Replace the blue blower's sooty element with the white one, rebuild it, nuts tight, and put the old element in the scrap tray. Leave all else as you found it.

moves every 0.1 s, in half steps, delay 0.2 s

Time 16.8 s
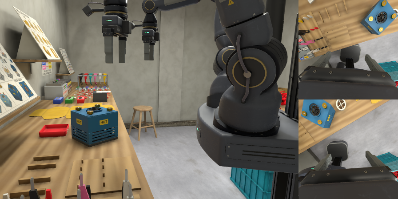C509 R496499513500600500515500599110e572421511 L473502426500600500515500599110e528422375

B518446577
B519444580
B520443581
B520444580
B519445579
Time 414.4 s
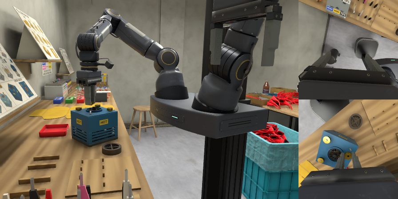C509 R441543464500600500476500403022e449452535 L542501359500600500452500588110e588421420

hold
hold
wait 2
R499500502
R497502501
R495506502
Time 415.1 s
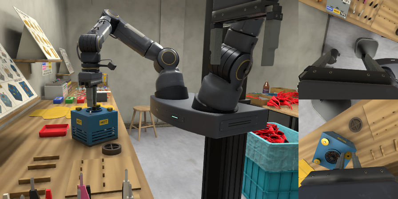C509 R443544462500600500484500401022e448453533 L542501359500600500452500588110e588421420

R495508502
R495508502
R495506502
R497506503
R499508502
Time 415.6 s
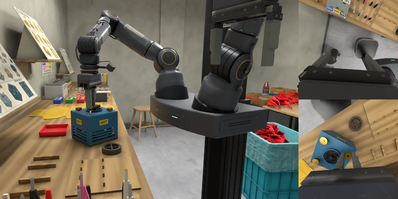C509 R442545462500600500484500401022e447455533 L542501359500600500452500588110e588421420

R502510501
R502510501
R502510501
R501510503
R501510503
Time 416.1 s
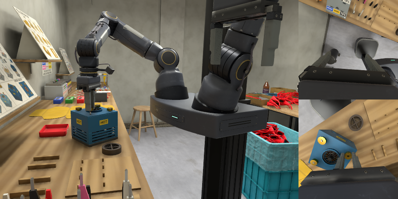C509 R441548462500600500484500401022e446456533 L542501359500600500452500588110e588421420

R501510503
R502508501
hold
R501498503
hold
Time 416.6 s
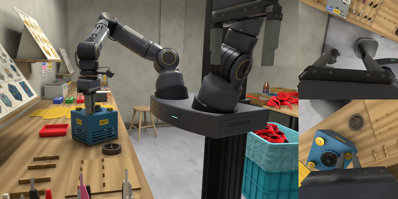C509 R441551462500600500484500401022e446457532 L542501359500600500452500588110e588421420

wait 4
R502498501500514500500
R502498501500530500500
R502498501499550502500
R502498501500568500500
R502498501500586500500
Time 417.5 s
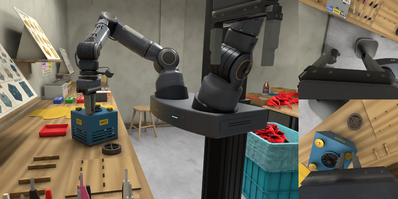C509 R441551462500600500475500403022e446456532 L542501359500600500452500588110e588421420

R502498501500602500500e512482483
R502498501500608500500
R502498501500612500500
R502498501500610500500
R502498501500612500500e515480482
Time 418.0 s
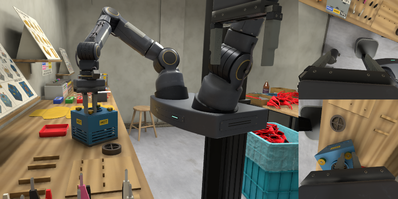C509 R442551462500600500414500449022e449451528 L542501359500600500452500588110e588421420

R502498501500610500500
R502498501500612500500
R500498500500612500500
R500498500500612500500
R500498500500612500500e518484481
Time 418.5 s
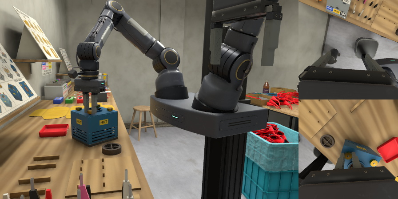C509 R442551462500600500410500543022e454445524 L542501359500600500452500588110e588421420

R500498500500610500500
R500498500500612500500
R500498500500610500500
R500498500500610500500
R499498502499612502500e520486480
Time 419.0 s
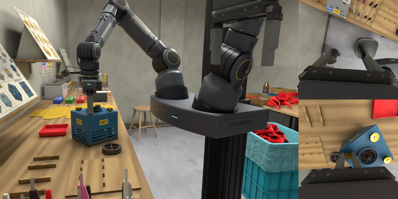C509 R442551462500600500486500599022e459440518 L542501359500600500452500588110e588421420

R499498502499612502500
R499498502500604500510
R499498502500568500509
R499498502499528502500
hold
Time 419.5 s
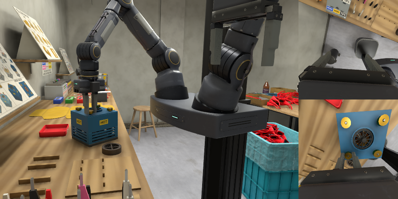C509 R442551462500600500573500568022e465437512 L542501359500600500452500588110e588421420

hold
hold
R503498503500492500500
R503498503500456500500
R501500503500416500500
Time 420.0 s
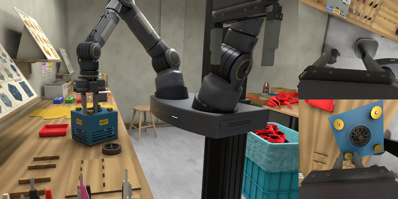C509 R441551462500600500581500559031e466436511 L542501359500600500452500588110e588421420

R501500503500394500500
R501500503500392500500
R501498503500390500500e473520527
R501500503500390500500
R500500500500388500500
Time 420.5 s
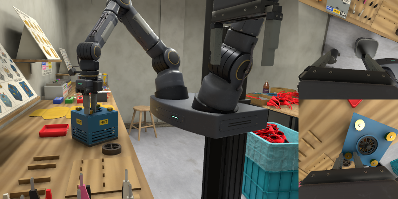C509 R442551462500600500526500597031e462438516 L542501359500600500452500588110e588421420

R502500501500388500500
R502498501500388500500
R501498503500390500500e477522522
R501498503500390500500
R501500503500390500500
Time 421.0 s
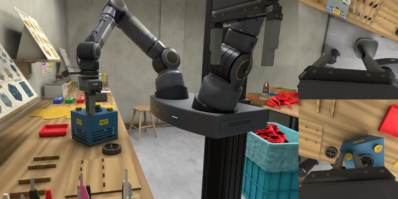C509 R442551462500600500434500575031e456443521 L542501359500600500452500588110e588421420

R502500501500390500500
R502500501499388502500e480526520
R501498503499388502500
R501500503500390500500
R499498502500390500500
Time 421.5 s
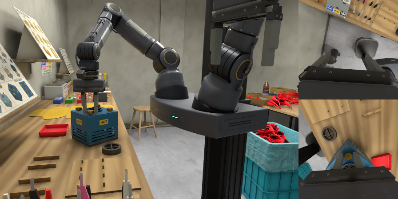C509 R442551462500600500401500486031e451449527 L542501359500600500452500588110e588421420

R502498501500388500500e482528515
R501500503500388500500
R501500503500396500500
R502500501499434502500
R502500501499474502500
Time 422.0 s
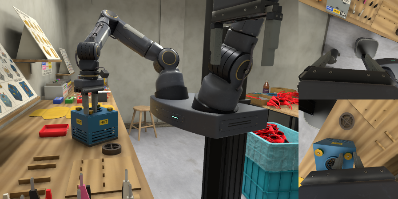C509 R442551462500600500456500410031e447455531 L542501359500600500452500588110e588421420

hold
R501498503500500500500
R501498503500500500479
hold
hold
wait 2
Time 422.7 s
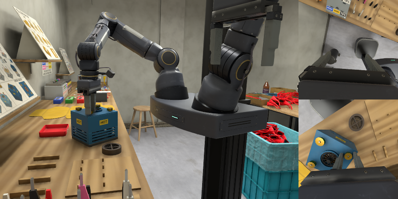C509 R442551462500600500485500401031e446457532 L542501359500600500452500588110e588421420

hold
R499498502500508500500
R499498502500544500500
R499498502500584500500e508486490
R501498503500606500500
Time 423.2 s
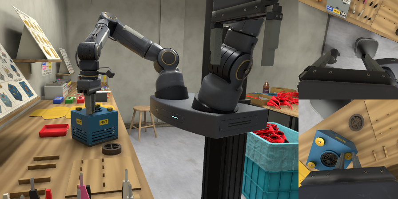C509 R442551462500600500483500401022e446457532 L542501359500600500452500588110e588421420

R501498503500610500500
R501498503500612500500
R501498503500610500500e514480484
R501498503500610500500
R501498503500612500500
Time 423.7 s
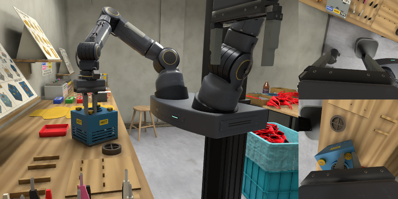C509 R442551462500600500414500449022e449451528 L542501359500600500452500588110e588421420

R501498503500610500500
R501498503500610500500
R501498503500612500500e517482483
R501498503500610500500
R502498501500612500500
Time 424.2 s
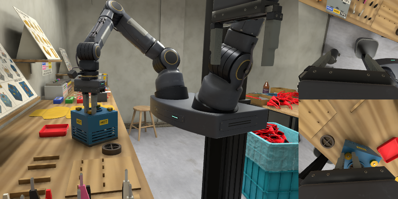C509 R442551462500600500410500543022e454445523 L542501359500600500452500588110e588421420

R502498501500612500500
R502498501500612500500
R502498501500612500500e519484482
R502498501500610500500
R502498501500610500500
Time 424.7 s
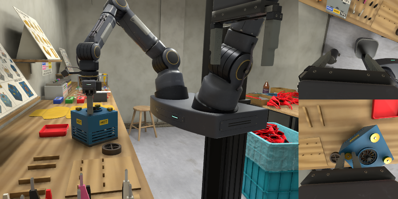C509 R442551462500600500486500599022e459441518 L542501359500600500452500588110e588421420

R502498501500610500500
R502498501499602502500
R502498501499568502500
hold
hold
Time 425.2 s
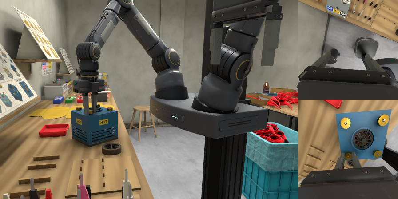C509 R442551462500600500574500568022e465437512 L542501359500600500452500588110e588421420

hold
R502498501500500500510
R502498501500500500509
hold
hold
hold
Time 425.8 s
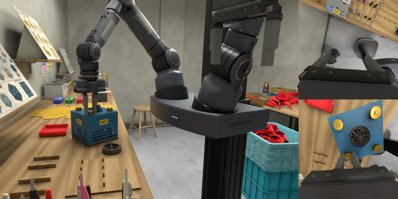C509 R442551462500600500581500558022e466436511 L542501359500600500452500588110e588421420

hold
R501498503500476500500e489506513
R501498503500434500500
R501500503500402500500
R501500503500388500500
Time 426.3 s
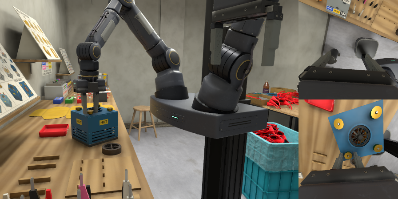C509 R442551461500600500578500563032e465437512 L542501359500600500452500588110e588421420

R501500503500390500500
R501498503500390500500
R499498502500388500500e473520527
R501500503500390500500
R501500503500390500500
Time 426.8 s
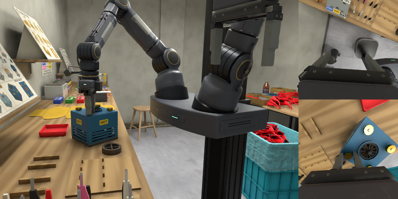C509 R442551462500600500496500600031e460440517 L542501359500600500452500588110e588421420

R501500503500390500500
R502498501500390500500
R502498501500390500500e477524522
R502500501500390500500
R499500502500388500500
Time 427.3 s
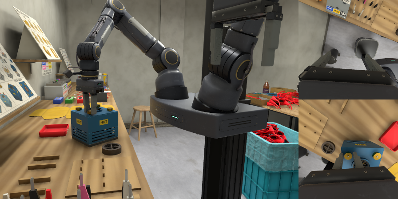C509 R442551462500600500415500553031e454445523 L542501359500600500452500588110e588421420

R499498502500390500500
R501498503500388500500
R502500501500390500500e483526517
R502500501500388500500
R501500503500388500500
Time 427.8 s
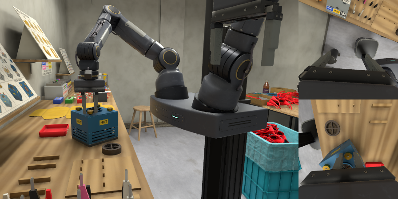C509 R442551462500600500409500459031e450451528 L542501359500600500452500588110e588421420

R501498503499390502500e484526515
R501498503499414502500
R502500501500456500500
R502500501500486500500
hold
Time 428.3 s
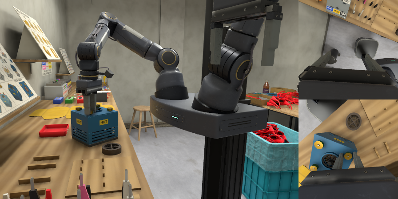C509 R442551462500600500478500402031e446457532 L542501359500600500452500588110e588421420

hold
R501498503500500500479
hold
hold
hold
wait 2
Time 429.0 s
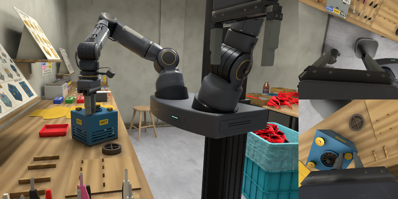C509 R442551462500600500485500401024e445457532 L542501359500600500452500588110e588421420

R502500501500508500500
R502500501500544500500
R502500501500584500500
R502500501500606500500
R502500501500610500500e513480488
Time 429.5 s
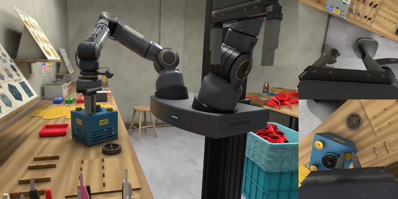C509 R442551462500600500465500406022e446457531 L542501359500600500452500588110e588421420

R502500501500610500500
R502500501500610500500
R502500501500610500500
R502500501500612500500
R502498501500610500500e514482486
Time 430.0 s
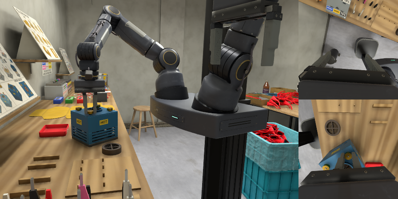C509 R442551462500600500403500476022e450450527 L542501359500600500452500588110e588421420

R502498501500610500500
R502498501500610500500
R502498501500612500500
R502498501500610500500
R502498501500610500500
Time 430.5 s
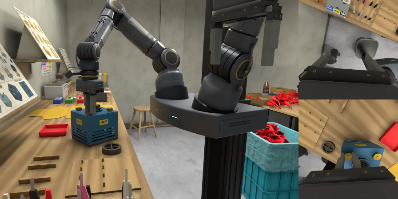C509 R442551462500600500426500567022e454445523 L542501359500600500452500588110e588421420

R502498501500612500500e518484481
R502498501500610500500
R502498501499612502500
R502498501499610502500
R502498501500612500500
